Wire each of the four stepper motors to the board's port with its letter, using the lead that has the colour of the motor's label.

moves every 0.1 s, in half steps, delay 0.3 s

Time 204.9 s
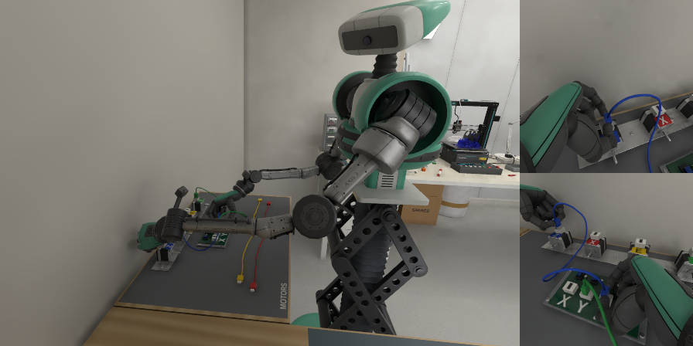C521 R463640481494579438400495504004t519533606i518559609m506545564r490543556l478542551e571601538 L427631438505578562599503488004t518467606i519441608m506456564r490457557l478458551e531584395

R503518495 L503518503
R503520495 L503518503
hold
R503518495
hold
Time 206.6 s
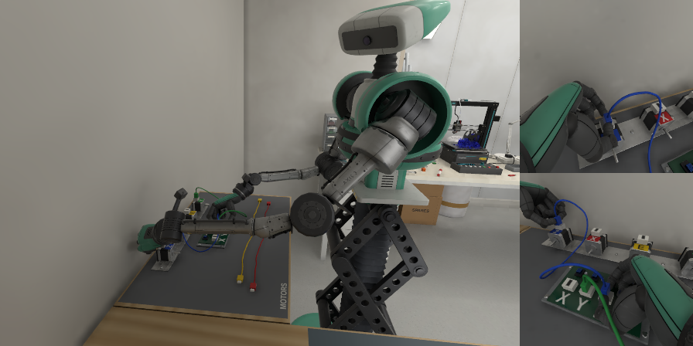C521 R463642481494578438400495504003t520534606i518559608m506545563r490543556l478542551e571601538 L426632438506578562599503486004t518467607i518441608m506455563r490457556l478458551e530584396

R502506500t500519489i504480488 L502502501
R502504500t500507497i501492497 L500498502
R502502500t500499500i500501500 L500496502
hold
R502502500t500498500i500502500
R501498498t500497500i500502500
R501492498t499495500i499505500m500500502r500499501l500499501
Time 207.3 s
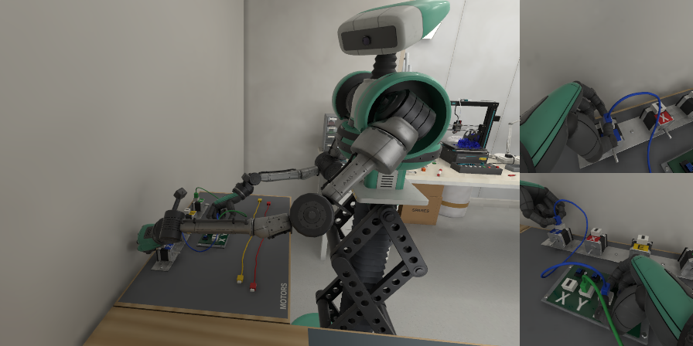C521 R463642481494579438400496504004t520533606i518559608m506545563r490543556l478542551e571601538 L427632438507578562599502486004t518467607i518441608m506455563r490457556l478458551e530584395

R502482500t498496500i499505499m500499506r500499504l500500503
R500472502t498499500i500503499l500499504
R500466500m500500506r500499507l501498506
R500468500t499501500m500500506
R502480500r500499505l500499502
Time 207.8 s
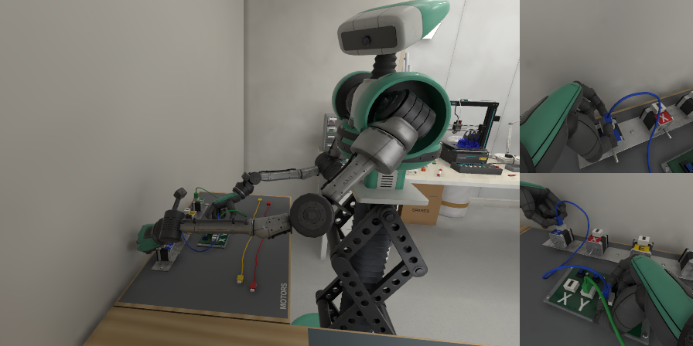C521 R464641480495579438400496503012t519528606i517565608m506544565r490542558l478541552e571601538 L427632438507578562599502486004t518467607i518441608m506455563r490457556l478458551e530584395

Rm500500503r500500502l500500502
hold
Rm500500501r500500501
hold
hold
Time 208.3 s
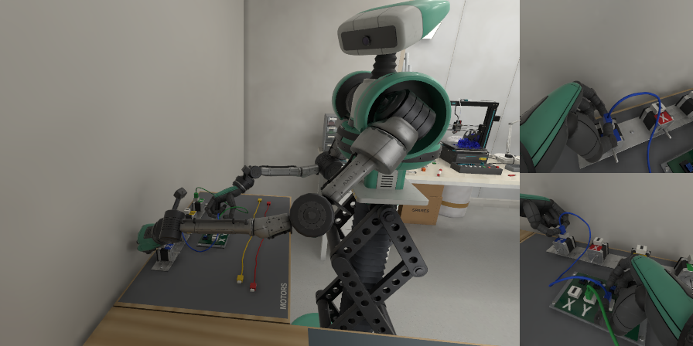C521 R464635480495579438400496504011t518529606i518566607m506544573r490540565l478540558e571601538 L426632438507578562599502486004t518467607i518441608m506455563r490457556l478458551e530584395

Rl501499500
Rt500503500i500498500 Lt501480488i504519486
Rt500505500i500495500 Lt500493497i501507497
R498500500 Lt500501500i500499500
Ri500495500 Lt500502500
Ri501495500 L500500500t501502500i500498500
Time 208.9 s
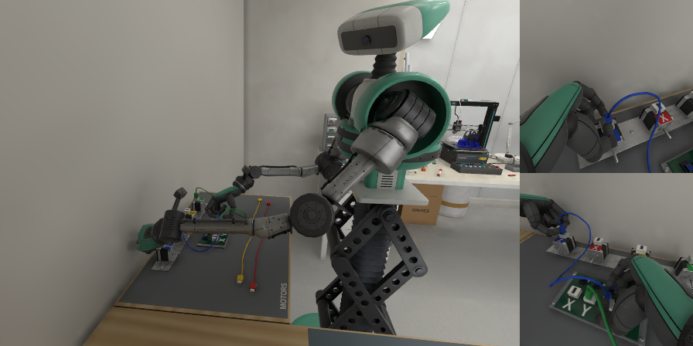C521 R464635480495579438400496503009t518530606i518565607m506544574r490540566l479539559e571601538 L427632438507578562599502486004t518467607i518441608m506455563r490457556l478458551e530584395

R500502500t500501500 L500502500t501503500i500498500
R500504500t500502500 Lt500505500i499495499m500500502r500501501l500501501
R500508500t500503500i500499500 Lm500501506r500503503l500500503
R502510501t500500499i500498499 L502502500t499501499r500502506l500501504
R502510501t500503498i500495498m500500498r500500498l500501499 Lm500500506r500501504
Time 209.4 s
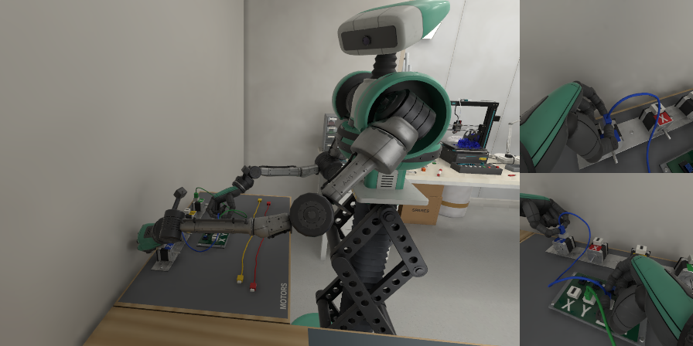C521 R463636480495579438400496504002t518534606i519558608m506544574r490540566l479539559e571601538 L426632438507578562599502486009t518470607i518438609m506455563r490457556l478458551e530584396

R502510501t500506496i501492496m500500497r500500497l500500497 Lt500498499m500500506r500500503l501503504
R502512500t500507497i502492496m500500497r500500497l501500497 Lr500500502l501502503
R502514500t500506498m500500497r500500497l501500497 Lm500500502l501501503
R502516501m500500497r500500497 Lm500500501r500500502
R502518501i500494497m500500497r500500497l500500498 Li500501500m500500501r500500502l501500502
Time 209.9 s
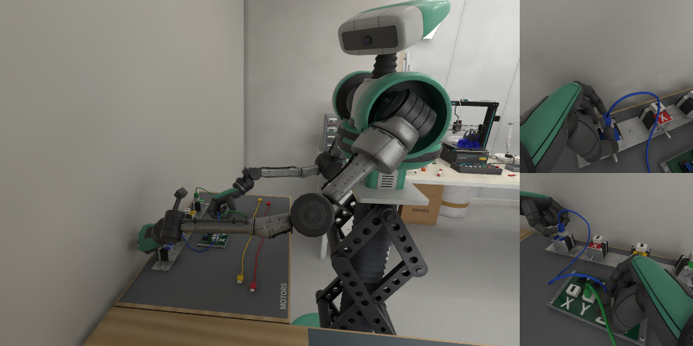C521 R464637481494578438400495504000t519538604i519553606m506544572r490540564l479539557e571601538 L427632438507578562599502486012t517472606i517434608m506456572r490460562l478461557e530584396

R502522500m500500497r500500497l500500498 Lr500500502
R502526500i500494498m500500497l500501498 Lr500500502
R504528499m500500497r500501497l500501498
R504526501m500500497l500501498
Ri501494498
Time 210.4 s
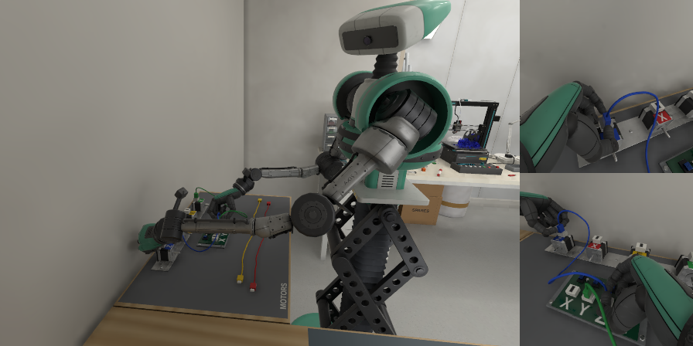C521 R464638481494578438400495504000t519539603i519553605m506544567r490540560l479539554e571601538 L427632438507578562599503486011t518471606i517434608m506457574r490460565l479461560e530584396

R504526501m500501498r500501498l500501499
hold
hold
Rt499506499r499502499l500501499
hold
L494502499
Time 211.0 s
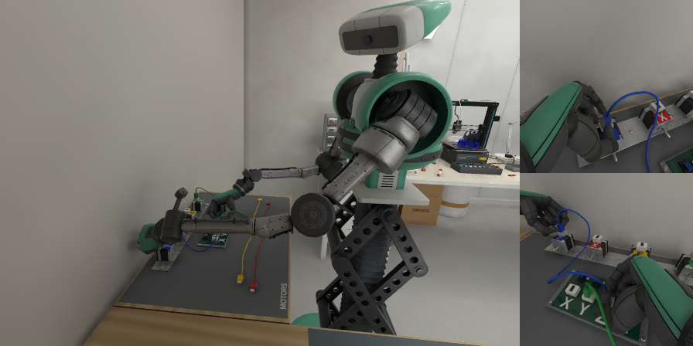C521 R463638480493578438400494504000t519539603i519553605m506545563r490542556l478541551e571601538 L427632438507578562599503486011t518471606i517435608m506457574r490460566l479461560e530584396

L494504499
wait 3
R504514501
R504502501
R502496501
R502494500500500498500t500507497i502492496
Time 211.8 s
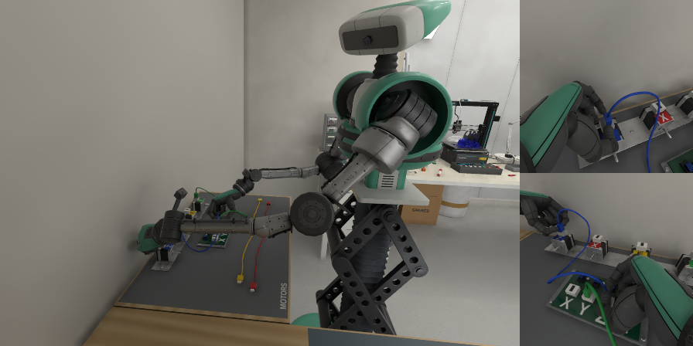C521 R463638480493578438400494504000t519539603i519553605m506545563r490543556l478542551e571601538 L427632438507578562599503486011t518471606i517435608m506457574r490460566l479461560e529583396

R502492500
Rt499506497i500493496
R500494500t498503498i496497498
Rt499503499i497497499
Ri500496498l500500501
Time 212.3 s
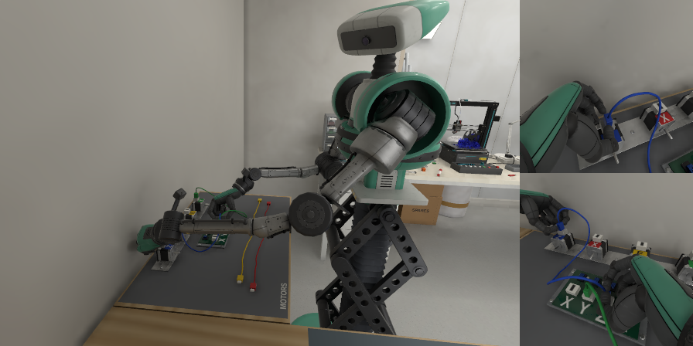C521 R464637481495579439400496504000t520539605i524552607m506545563r490543556l478542551e571601538 L426633438507578562599502486011t518471606i517435608m506457574r490460566l479461560e529583396

Rr500500501
Ri500495497
R502496501
Rm500500501
Rt501504498l501499500
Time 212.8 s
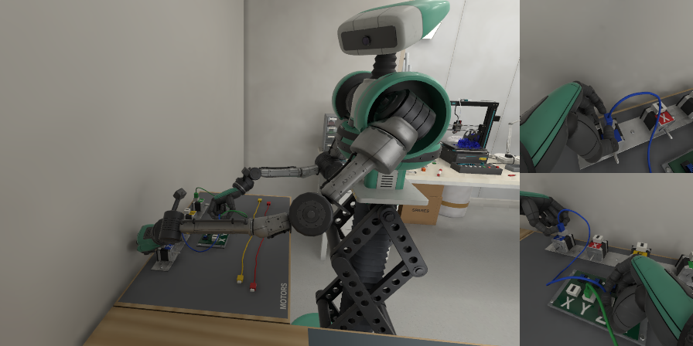C521 R464637481495579438400496504000t517539606i519553608m506545563r490543556l478542551e571601538 L426632438507578562599502486011t518471606i517435608m506457574r490460566l479461560e530583396

Rt501505498
Rt501504498l501500500
Rt501503498i501497497
Rt501497499i500503498m500501503r500498503l500500502
R500498502t500491501i499510499m500497506r500496505l501497505
Rt500490501i498512500m500499506r500498505l501498504
Rt500492501l500499503
Rm500501505r500500502l500500502
Ri500501500r500500502
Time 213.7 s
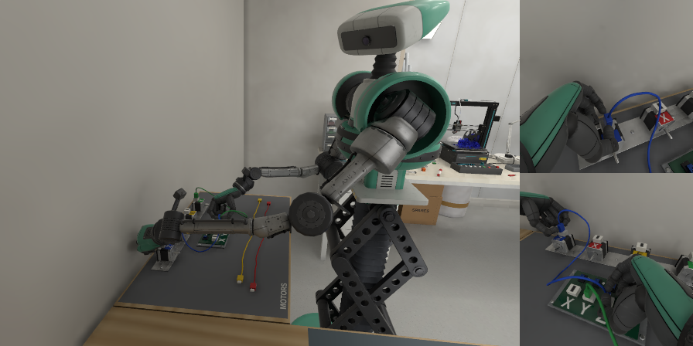C521 R464637481495578438400496504000t518536606i519556607m507544567r490541559l478541554e571601538 L426632438507578562599502486011t518471606i517435608m506457574r490460566l479461560e530583396

Rr500500502l500500502
Rr500500502
Rr500500502l500500502
Rr500500502
Rl501500501
